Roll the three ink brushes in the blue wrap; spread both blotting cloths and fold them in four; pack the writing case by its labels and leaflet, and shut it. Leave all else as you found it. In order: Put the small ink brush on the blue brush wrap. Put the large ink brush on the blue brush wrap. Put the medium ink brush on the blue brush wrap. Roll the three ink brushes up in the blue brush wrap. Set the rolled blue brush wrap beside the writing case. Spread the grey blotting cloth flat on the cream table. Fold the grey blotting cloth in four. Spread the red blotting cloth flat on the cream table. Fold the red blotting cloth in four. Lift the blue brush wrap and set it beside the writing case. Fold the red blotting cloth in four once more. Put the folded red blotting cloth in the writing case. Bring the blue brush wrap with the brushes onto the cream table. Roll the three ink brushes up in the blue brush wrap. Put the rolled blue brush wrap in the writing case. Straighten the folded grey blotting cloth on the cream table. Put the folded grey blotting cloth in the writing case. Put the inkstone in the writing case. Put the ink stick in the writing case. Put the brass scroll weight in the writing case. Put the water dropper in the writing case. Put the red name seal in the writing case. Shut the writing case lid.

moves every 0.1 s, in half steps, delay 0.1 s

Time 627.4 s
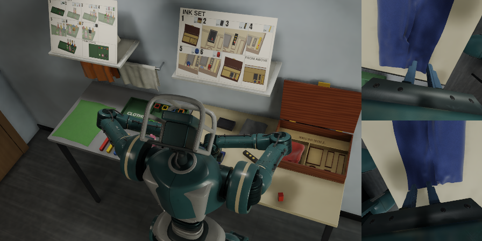C548 R483873495501600504541495591025e554806471 L440873515502600504459504409026e368794523

R485508478500514500500 L489508494
R481512473500516500500 L486512492
R482514477500516500500 L489514494
R490516485500512500500 L493516498
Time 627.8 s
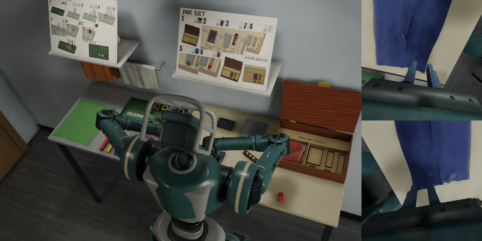C548 R480875491502600504550495587025e552809471 L437875514502600504459504409026e366795521

R494518491 L496518500
R497516497500502500500 L498518501
R497514499 L498514501
L501508502
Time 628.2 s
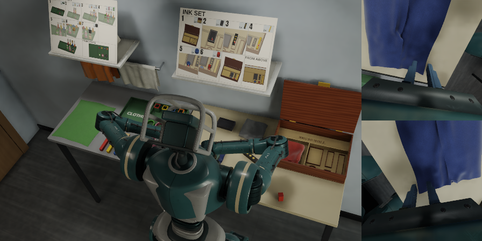C548 R479878490502600504553495584025e551811471 L437878514502600504459504409026e366796521

hold
hold
R501504502500500500495 L501502502500500500495
R501504504500500500490 L501502504500500500490
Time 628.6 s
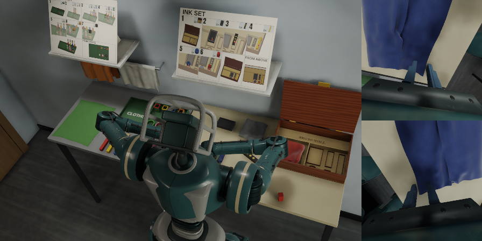C548 R479879489502600504553496585022e551812471 L436879514501600503459504409025e366796521

R505504507 L502502506
R505504507500500500494 L505502507500500500494
R506504509
R504504505500500500495 L501502504500500500495
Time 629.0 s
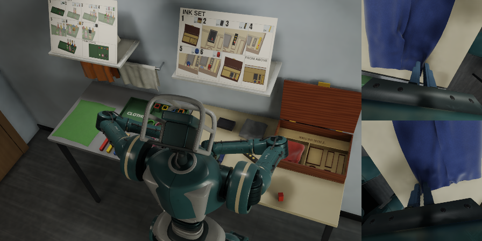C548 R479879490502600504553496585009e551811471 L437879514501600504459504409010e367796521

R504504505500500500495 L502502506500500500495
R504504505 L502502506
L502502506
R504504505 L502502506
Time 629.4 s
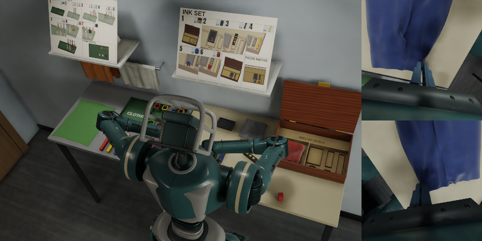C548 R480878491502600504553496585002e551811471 L437879515501600504459504409006e367796522

R504504505
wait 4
L500500500
R503502501
R501500502 L500498500
R501498502 L500496500
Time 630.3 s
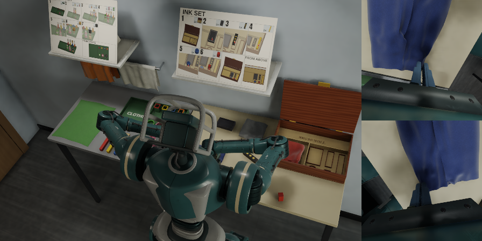C548 R480878492502600504553496584002e551811471 L438879516501600504459504409006e367796522

R501496502 L500494500
R501492504498500501500 L500492500498500501500
R501488504499500503500 L501488502497500499500
R502486506499498503500 L501484504497500499500
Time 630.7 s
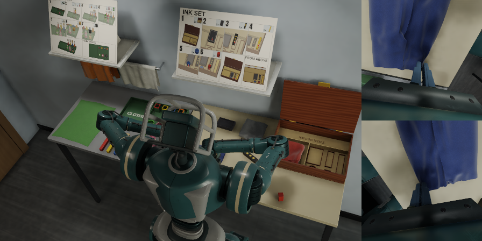C548 R480877492502600503553496585002e552810471 L438877516501600503459503409006e367795522

R503480507499496503500 L501480504497500499500
R506474510499496503500e510478503 L502476506497500499500
R506472510499494503500 L503472507496500500500
R505470513500494504500 L503470507496500500500
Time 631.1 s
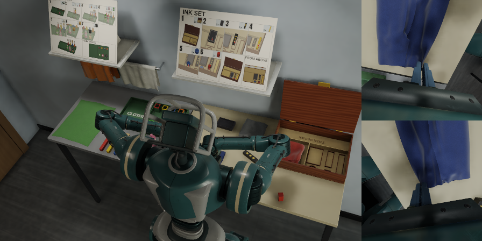C548 R481873494499600503551498586002e554806471 L438872517502600501459502409006e365793521

R505470513498494505500 L506470509497500499500
R508472514497494503500 L506472509497500499500e496484501
R508472516499496503500 L504474511496500500500e499482503
R509472518499496503500 L505474513496500500500
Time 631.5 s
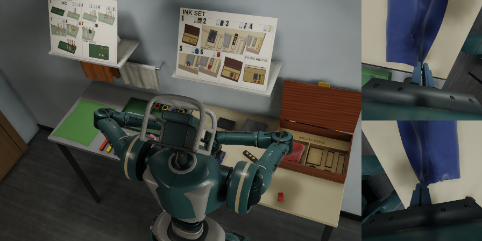C548 R483867497497600501547500588002e556803471 L439866519503600498459500409006e365790521

R511472522497496503500 L508472516496500500500
R511472523497496503500 L509472518496500500500
R511472523496496501500 L511472522494500502500
R512472525496496501500 L509474522494500502500
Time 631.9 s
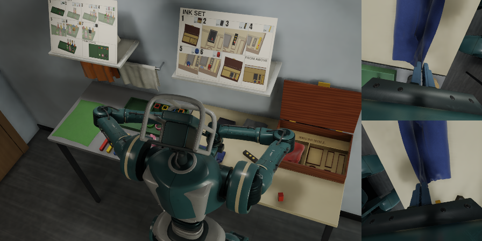C548 R485861501494600499545503589002e557800471 L440861522503600495459497409006e366788522

R511474523497496503500 L508476520
R511476522497498503500 L507478519498500501500
R507482517 L508482514496500501500
R505488513498498501500 L506486510
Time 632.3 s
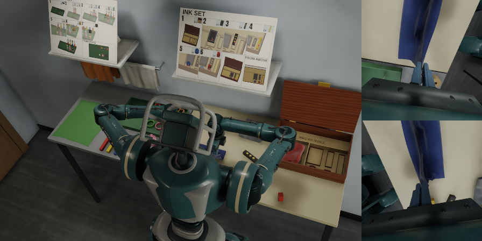C548 R487855506493600497543506590002e557797472 L442856526502600492459493409006e368786524

R502494506
hold
R500500500
hold
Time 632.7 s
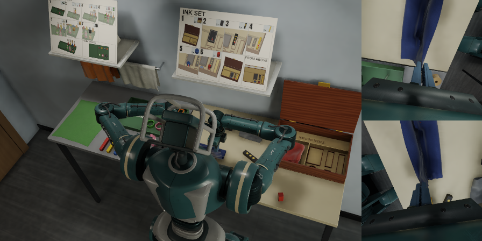C548 R487854507492600496542507590002e557797472 L443854527501600491459492409006e368786524

hold
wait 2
R499496498 L500498500
R499494498 L500496500
R499490498 L499492498
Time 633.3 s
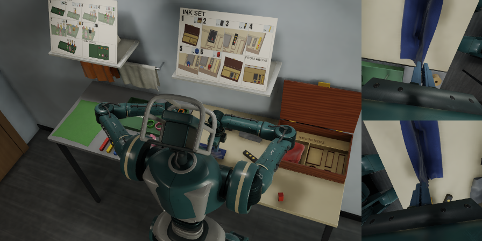C548 R487854507492600496542507590002e557797472 L443854527501600491459492409006e368786524

R499488498 L499490496
R499486498 L499490496
R499488496 L497492499
R499488496 L499492498
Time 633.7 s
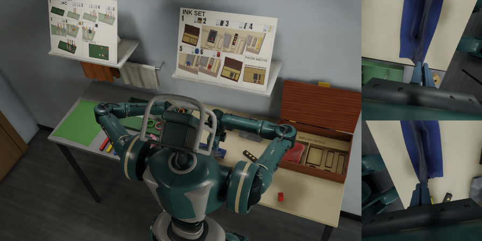C548 R487851506492600496542507590002e558796472 L443852526501600491459493409006e368785524

R499488498 L499492498
R499490498 L499494498
R499494498 L499496498
hold
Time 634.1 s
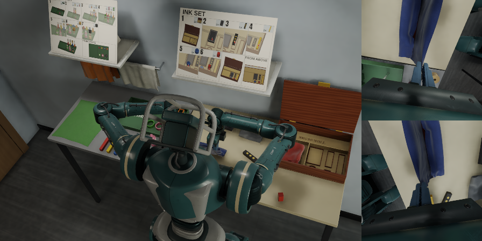C548 R487849506492600496542507590002e558795472 L442851526501600491459492409006e367785523

L500498500
hold
hold
hold
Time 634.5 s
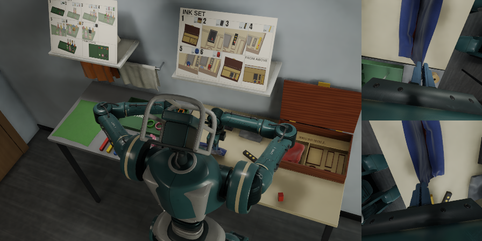C548 R487849506492600496542507590002e558795472 L442851526501600491459492409006e367785523

hold
hold
hold
hold
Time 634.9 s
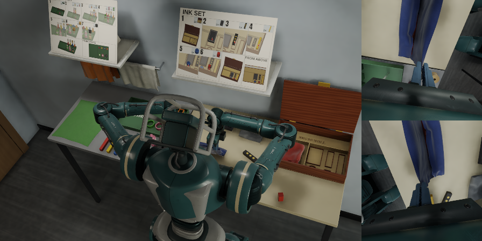C548 R487849506492600496542507590002e558795472 L442851526501600491459492409006e367785523

hold
hold
hold
hold
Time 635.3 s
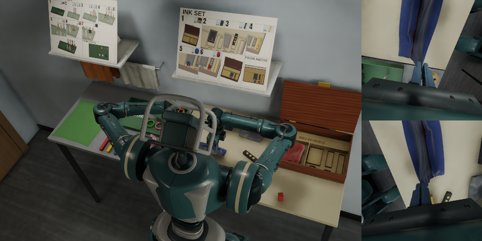C548 R487849506492600496542507590002e558795472 L442851526501600491459492409006e367785523

hold
hold
hold
hold
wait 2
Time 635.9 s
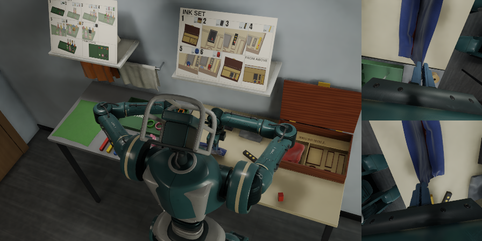C548 R487849506492600496542507590002e558795472 L442851526501600491459492409006e367785523

hold
hold
hold
hold
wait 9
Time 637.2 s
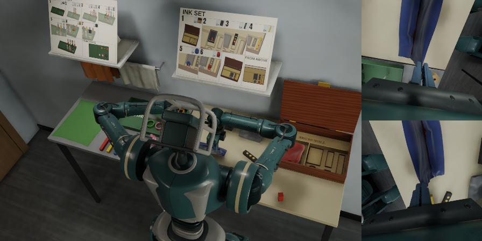C548 R487849506492600496542507590002e558795472 L442851526501600491459492409006e367785523

hold
hold
hold
hold
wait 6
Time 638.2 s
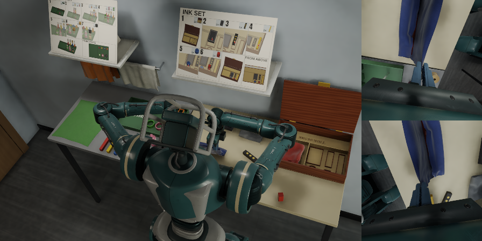C548 R487849506492600496542507590002e558795472 L442851526501600491459492409006e367785523

hold
hold
hold
hold
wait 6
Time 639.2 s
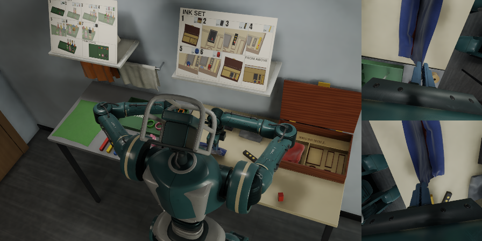C548 R487849506492600496542507590002e558795472 L442851526501600491459492409006e367785523

hold
hold
hold
hold
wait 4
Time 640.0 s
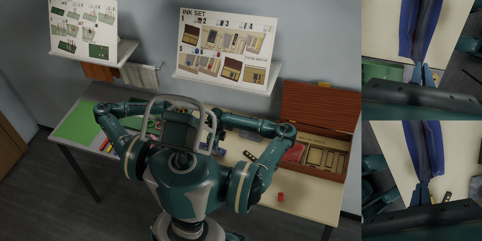C548 R487849506492600496542507590002e558795472 L442851526501600491459492409006e367785523

hold
hold
hold
hold
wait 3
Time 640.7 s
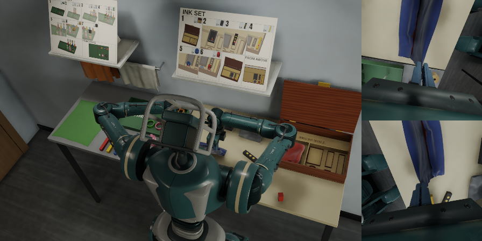C548 R487849506492600496542507590002e558795472 L442851526501600491459492409006e367785523

hold
hold
hold
hold
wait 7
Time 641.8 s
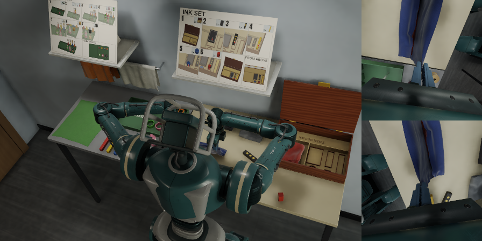C548 R487849506492600496542507590002e558795472 L442851526501600491459492409006e367785523

hold
hold
hold
hold
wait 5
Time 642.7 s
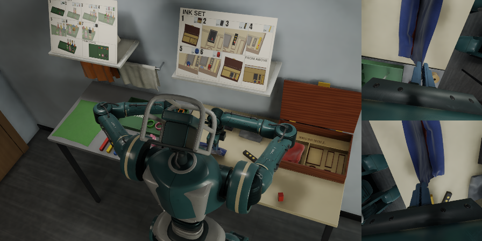C548 R487849506492600496542507590002e558795472 L442851526501600491459492409006e367785523

hold
hold
hold
hold
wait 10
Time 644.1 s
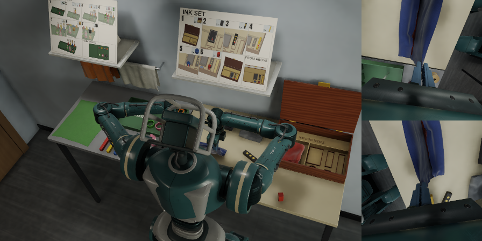C548 R487849506492600496542507590002e558795472 L442851526501600491459492409006e367785523

hold
hold
hold
hold
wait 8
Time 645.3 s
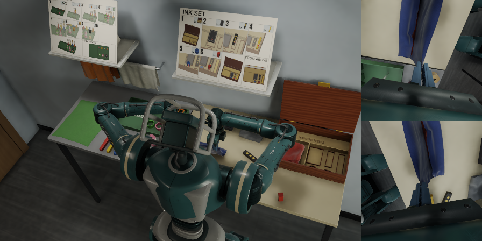C548 R487849506492600496542507590002e558795472 L442851526501600491459492409006e367785523

hold
hold
hold
hold
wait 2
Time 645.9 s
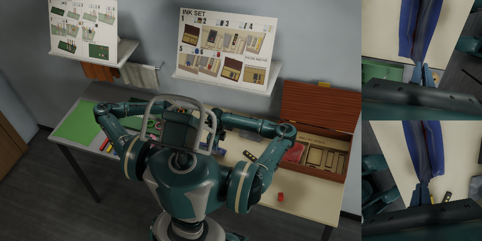C548 R487849506492600496542507590002e558795472 L442851526501600491459492409006e367785523

hold
hold
hold
hold
hold
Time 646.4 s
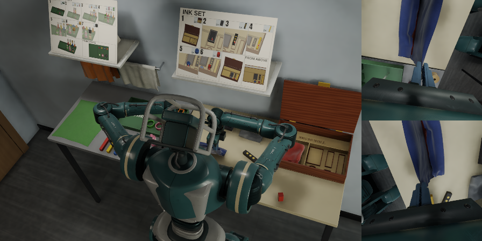C548 R487849506492600496542507590002e558795472 L442851526501600491459492409006e367785523

hold
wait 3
R507500512498500501500 L504500511
R513502527 L511500523
R517502538 L516502535498502501500
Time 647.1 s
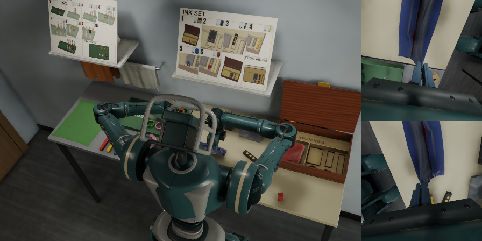C548 R488849507492600496542507590002e557795472 L443851528501600491459492409006e369785524

R519504542 L518502540
R519504544498500501500 L519502542498500501500e527494515
R519506544 L519502542
R519508544499500503500 L519506542498500501500
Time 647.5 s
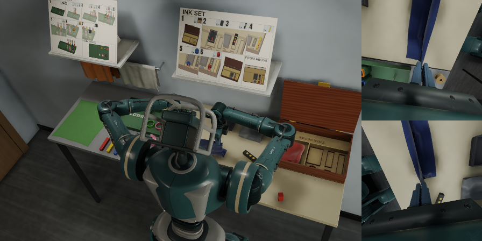C548 R492850516492600494542509590002e556795473 L447851536501599489458491410006e374784527

R519512542497500503500e488498509 L520510540496500501500
R518520540494500502500 L520518540494500502500
R517524538493500503500 L518524540494500502500
R516530537493500503500 L516528537493500503500
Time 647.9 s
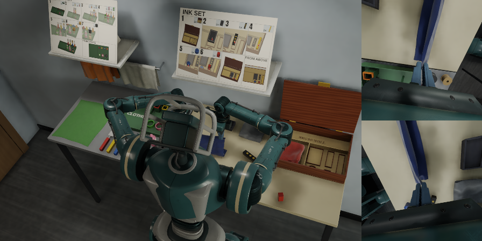C548 R496853525490599491542512590002e553796475 L451854544499599486458487410006e381786530

R516532535491500504500 L516532535491500504500
R516540535489498504500 L516538535490500506500
R513546534488498507500 L515542533488500507500
R512550530488500507500 L514546529487502505500
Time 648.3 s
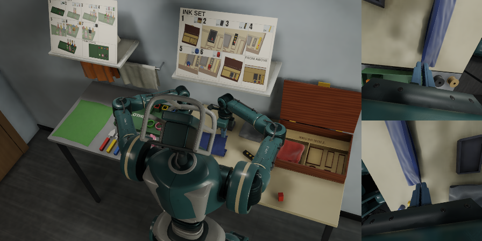C548 R499861532487598483541521589002e545800478 L454861551496598479459479411006e391791533

R511550523490500506500 L511546523489502504500
R507548517491500504500 L507546517493500503500e540522504
R504544509494500502500 L504542511495500504500e532518500
R502536506496500501500 L503536507496500501500e526516501
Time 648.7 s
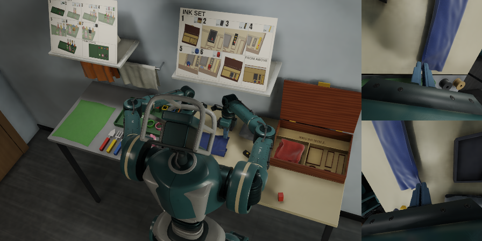C548 R501872537483595475540530587002e535804481 L456872556492595471459470414006e400796533

R503526503 L501528504498500501500
R501514502 L501514502
L500504500
hold
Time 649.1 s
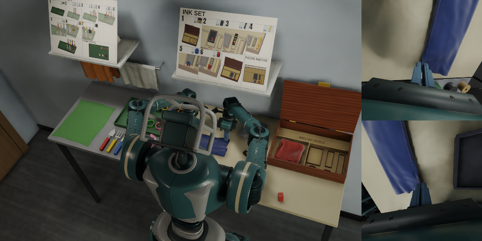C548 R501875537483595474539531587002e533806481 L456875556492595470459469414006e402798533

hold
R501500502
R501500502500500500506 L500500500498500501510
R501500502 L501500502
R501502502500500500508
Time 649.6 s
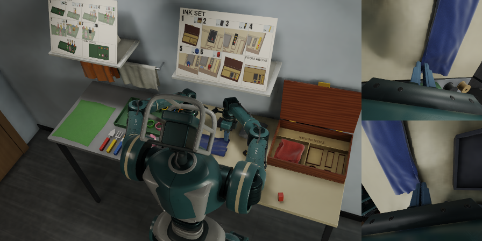C548 R501876537483595474539531587007e533806481 L456875557492595469459468414016e402798533

R501502502 L501500504
R501502504500500500505
L501500504
R504500509 L504500509502500499504
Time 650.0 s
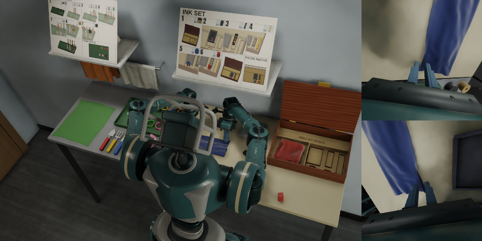C548 R502876538483595474540531587019e531806482 L456875557492595469459468414016e403798533

R507498517 L508498516
R508496520504500499500 L510496520504500499500
R508494520506500498500 L511494522506500498500
R507488517507500495506 L504486516507498497500
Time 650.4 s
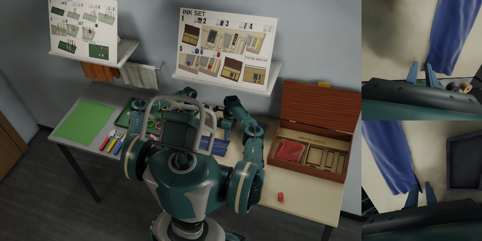C548 R503875541483595476539529587019e527805483 L458875560492595471459470414020e406798533

R498478507509500494500 L497474508509496496500
R492466497512500493508 L487460501510492494504
R490456491514502492500 L481448497512490493500
R487456490512502493504e548472492 L481446495512490491503
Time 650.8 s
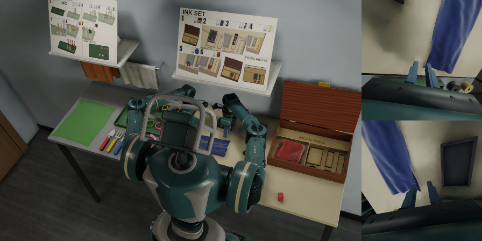C548 R502870542487598483541521589031e536802481 L457869562497597477462478410024e397793533

R488460492510500494500 L483452496510490492500
R491474495505500496500 L487468499505494496500
hold
R500498500500500500500 L500498500500500500500
